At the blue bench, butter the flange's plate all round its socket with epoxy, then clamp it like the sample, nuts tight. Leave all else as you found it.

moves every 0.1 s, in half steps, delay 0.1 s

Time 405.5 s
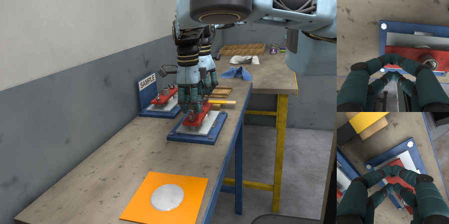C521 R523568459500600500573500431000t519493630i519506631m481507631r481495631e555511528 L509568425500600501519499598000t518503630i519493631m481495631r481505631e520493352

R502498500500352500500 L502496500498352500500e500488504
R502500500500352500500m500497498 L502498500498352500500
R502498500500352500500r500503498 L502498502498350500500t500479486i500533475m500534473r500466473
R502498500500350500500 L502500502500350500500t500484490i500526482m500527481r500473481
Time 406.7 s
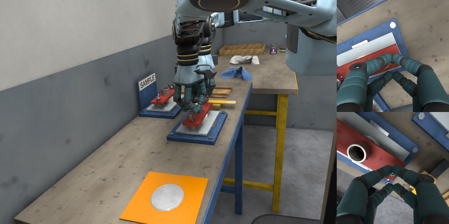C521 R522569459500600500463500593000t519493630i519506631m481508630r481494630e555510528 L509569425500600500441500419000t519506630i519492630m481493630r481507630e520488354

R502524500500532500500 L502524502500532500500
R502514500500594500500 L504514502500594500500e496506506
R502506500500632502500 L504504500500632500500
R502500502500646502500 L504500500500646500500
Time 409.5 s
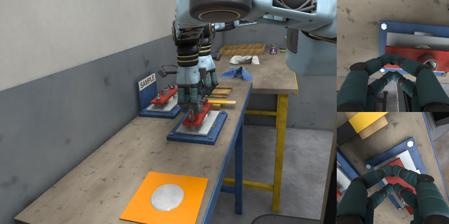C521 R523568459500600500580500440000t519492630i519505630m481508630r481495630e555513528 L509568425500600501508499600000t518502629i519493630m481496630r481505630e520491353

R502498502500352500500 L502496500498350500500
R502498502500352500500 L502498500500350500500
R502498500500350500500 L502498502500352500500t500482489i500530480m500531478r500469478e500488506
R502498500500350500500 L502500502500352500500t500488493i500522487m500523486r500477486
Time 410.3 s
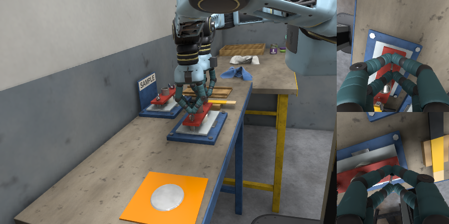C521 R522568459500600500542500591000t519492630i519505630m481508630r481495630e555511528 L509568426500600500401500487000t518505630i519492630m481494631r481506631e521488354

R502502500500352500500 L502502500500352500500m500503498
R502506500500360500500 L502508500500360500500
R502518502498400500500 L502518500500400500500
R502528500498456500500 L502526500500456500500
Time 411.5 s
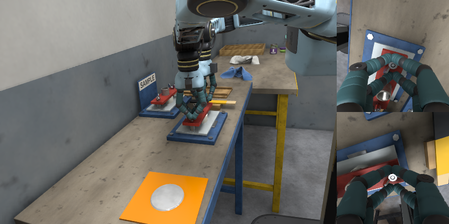C521 R522573459500600500578500563000t519492630i519505630m481508630r481495630e555515528 L509573426500600500405500531000t518503629i519493630m481495629r481505630e520490355

R502500500500650500500 L502500498500650500500m500536472
R502498500500650500500 L502500498500650500500i500536473
R502498500500650500500m500497499 L502500500500648500500r500464472e498508500
R502500500500648500500 L500498500500648500500m500536472
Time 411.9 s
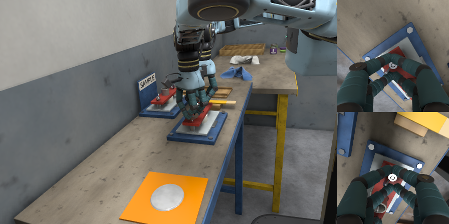C521 R522573459500600500598500479000t519492630i519505630m481508630r481495630e555516528 L509573425500600500465500594000t518502629i519493630m481496629r481505630e519492354

R502500500500648500500 L500498500500648500500t500477485
R502500500500648500500 L500498500500650500500r500463471
R502500500500648500500 L502500500500650500500e500504496
R502498502500632500500 L502498500502632500500
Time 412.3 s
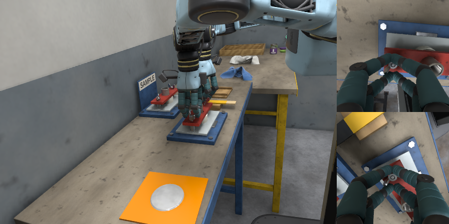C521 R522573459500600500546500411000t519492630i519505630m481508630r481495630e555518528 L509572425500600500551500586000t518502629i519493630m481496630r481505630e519493354

R502488502500550500500 L502490500502550500500
R502478502500456500500 L502480502500456500500
R502474500500386500500 L502474502500386500500t500478487i500534476m500534475r500465474e504484502
R502476500500358500500 L502476502500358500500t500478486i500535475m500535473r500464473e504480504
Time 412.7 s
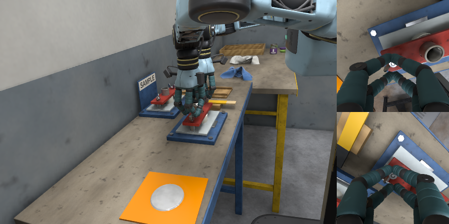C521 R522570459500600500547500412000t519492630i519506630m481508630r481495630e555517528 L509570425500600500550500587000t518502629i519493630m481496630r481505630e520492353

R502484500500352500500 L502482500500352500500t500476485i500537473m500537471r500463471e504482504
R502492500500352500500 L502490500500352500500i500537472e502486506
R502498500500354500500 L502496500500352500500r500463470e500490508
R502498500500392500500 L504500500500392500500
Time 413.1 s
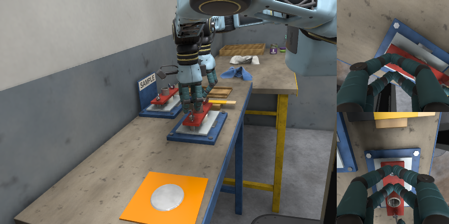C521 R522568459500600500598500480000t519492630i519506630m481508630r481495630e555515528 L509568425500600501465499594000t518502629i519493630m481496630r481505630e521489353

L502500500500440500500t500477484i500536472m500536470
R504500502500480500500 Lt500483489i500529480m500529479r500470479
Lt500489493i500521487m500521486r500479486
R502500502i500497499 Lt500496497i500511494m500512493r500488493
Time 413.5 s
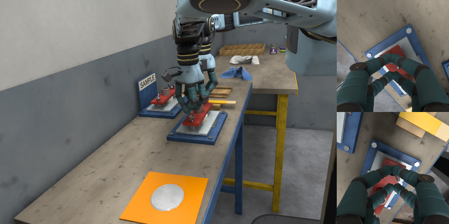C521 R523568459500600500600500506000t519492630i519506630m481508630r481495630e555514528 L509568425500600501441499581000t518502629i519493630m481495630r481505630e521489353

Lt500502500i500501499m500502498r500498498
R502500500500500500500 L502498500500500500500t500502500m500501498
R502500500500478500500 L502498500500478500500i500501499m500501499r500498499
R502498500500444500500 L502500500500444500500
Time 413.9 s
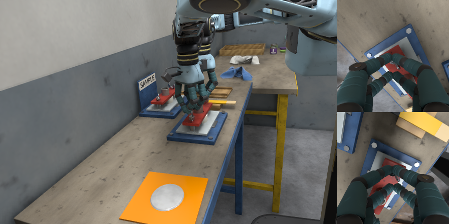C521 R522568459500600500600500509000t519492630i519506631m481508630r481495630e555514528 L509568425500600501439499580000t518506630i519492630m481493630r481507630e521489353

R502498500500416500500t500502499 L502500500498414500500
R502498500500400502500 L502500502498400500500t500489494i500517490m500518489r500482489
R502500500498388502500 L502498502498388500500t500502501i500499501m500499501r500502501e500486508
R502498500498372500500 L502498500500372500500i500497502m500497501
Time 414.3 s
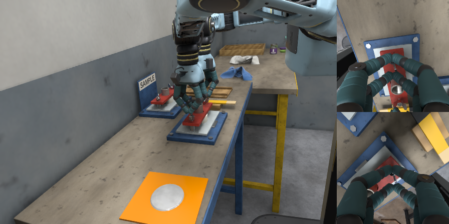C521 R522568459500600500580500560000t519492630i519506631m481508630r481495630e555514528 L509568425500600500407500536000t518505629i519493629m481494629r481506630e521488354

R502498500500360500500 L504500500500360500500
R502498500500354500500 L504500500500354500500i500499501e502486508
R502502500500352500500 L502502500500352500500i500501500m500500501r500499500
R502506502500352500500 L502504500500352500500t500499500i500503500m500501500
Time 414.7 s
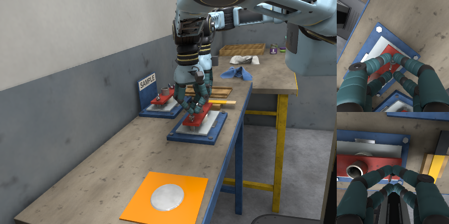C521 R522568459500600500508500600000t519492630i519506631m481508630r481495630e555513528 L509568425500600500412500453001t518508631i519490631m481491631r481508631e521485355

R504514502500382500500 L502512502500382500500t500496497i500510495m500508495r500491495
R504524500498430500500 L502524500500430500500t500485491i500524485m500523485r500476485
R502526500498502500500 L502526500500504500500t500477484i500534473m500534473r500466472e492508510
R502518500500572500500 L502520500500572500500t500484490i500525483m500525483r500475482e494510504
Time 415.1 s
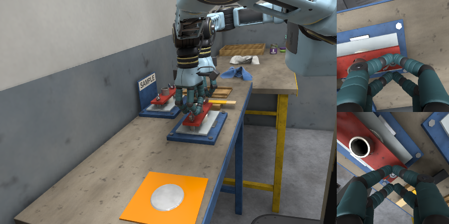C521 R523572459501600500460501592000t519492630i519506631m481508630r481495630e555514528 L509572425500600500444500417000t518505628i519495629m481495629r481505629e521485357

R502508500500620502500i500496499 L502508500500620500500t500491495i500516490m500515491r500484490e496510498
R504502500500642500500t500502500 L502502500500642500500t500498499i500506496m500506496r500493496e496514496
R502500500500648500500 L502500500500648500500t500496498i500510494m500509495r500490494
R502500500500650500500t500503499i500496498 L504500500500648500500t500485492i500524484m500523485r500475484
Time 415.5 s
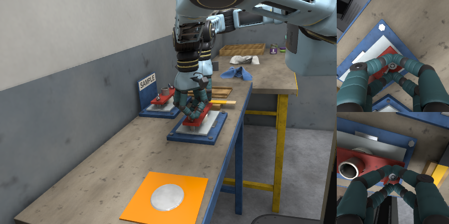C521 R522573459500600499534500594000t519492631i519505631m481508630r481495630e555516528 L509573425500600500402500479000t519506628i519494629m481494628r481506629e520487356

R502500500500650500500i500497498 L504500500500648500500t500478486i500533475m500532475r500467474
R502500500500648500500 L504500500500650500500r500467474e498510498
R502500500500648500500t500502499 L502498500500650500500m500532476
R502500500502648500500 L502498500500650500500t500479487r500467474
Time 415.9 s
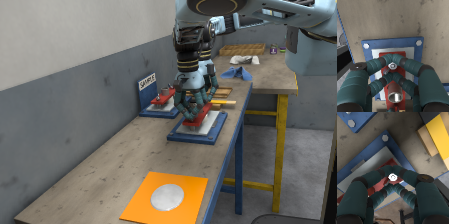C521 R522573459500600499591500543000t519493630i519505630m481508630r481495630e555517528 L509573426500600500416500554000t519504628i519495628m481495628r481505629e520489355

R504500500502650500500 L502498500500648500500
R502500500500650500500 L502500500502648500500i500533475r500466474e500508494
R502500500500650500500 L502500500502648500500t500478487m500533476
R502500500500648500500 L502500500502648500500
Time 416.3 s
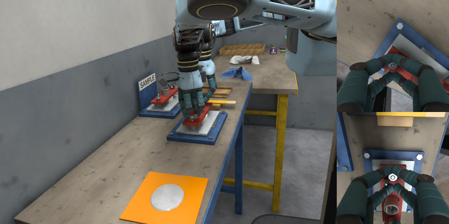C521 R522573459500600500584500446000t519492630i519505630m481508630r481495630e556520528 L509573426500600500499500600000t519504628i519495629m481495628r481505629e519491355

R502500500500648500500 L502500500500650500500
R502498500500648500500e502508498 L502500500500648500500e500506496
R502498500500618500500 L502500498500618500500
R502500500500570500500t500502499i500498499 L502500500500570500500
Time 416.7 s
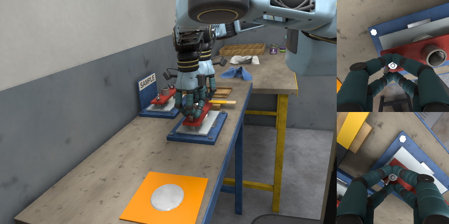C521 R522573459500600500515500401000t519492630i519505630m481508630r481495630e556522527 L509573426500600500575500566000t519504628i519494629m481496629r481505629e519492354

R502500500500528500500
Lt500484491i500527483m500526483r500472482
Lt500489495i500520490m500518490r500479489
Lt500491496i500517492m500515492r500482491
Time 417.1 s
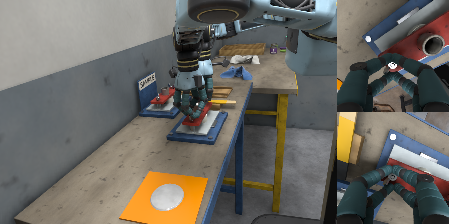C521 R522573459500600500503500400000t519492630i519505630m481508630r481495630e556522527 L509573426500600500582500557000t519504628i519494629m481496629r481505630e519493354

R502492500500470500500 L502494500500470500500t500488494i500522488m500520488r500477487
R502482500500422500500 L502484500500422502500t500485492i500526484m500524485r500473483
R502476500500378500500 L502474500500380502500t500486492i500523485m500522486r500476485e506480498
R502474500500358500500 L502472500500358500500t500484491i500525484m500524484r500474483e506478500
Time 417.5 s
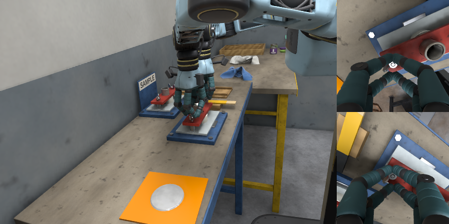C521 R522570459500600500539500408000t519492630i519506630m481508630r481495630e555520527 L509571425500600500557500582000t519505629i519495630m481495629r481505630e520491354

R504480500500352500500 L502480500500352500500t500482490i500528481m500528481r500471480e504480504
R502488502500352500500 L502490500500352500500t500480488i500531477m500531478r500468476e502486506
R502496502500352500500 L502496502500352500500t500478485i500534473m500533474r500465472e500488508
R502500500500352500500 L502498502500352500500
